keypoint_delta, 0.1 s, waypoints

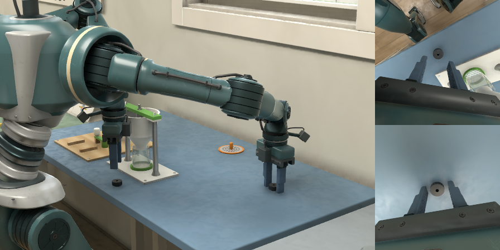R 230 643 1588, 0 100 0, 50 0 -87, 44. L -203 585 1627, 0 100 0, 7 0 100, 44. Base. Camera 658, 0 28 96, 100 1 0

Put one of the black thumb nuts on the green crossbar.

R500501501500500498499499497 L498531499501500499502499499 B500500500
